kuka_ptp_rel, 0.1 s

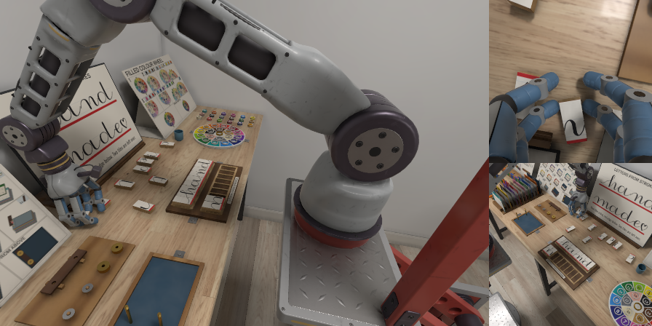R joints -2 59 83 -4 52 -99, 837 12 20, -24 -6 -97, -24 97 0, 26, tips 18 -20 147, 18 22 146, -18 21 146, -18 -22 146. Torso joints 472. Base. Camera 399 419 521, 10 -84 -54, -98 -18 9

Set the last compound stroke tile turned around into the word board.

GRIP(20.2)
SET_thumb({thumb_x 0.0, thumb_y 2.6, thumb_z -1.0})
SET_index({index_x 0.0, index_y -1.7, index_z -1.0})
SET_middle({middle_x 0.0, middle_y -3.3, middle_z -1.1})
SET_ring({ring_x 0.0, ring_y 2.1, ring_z -1.1})
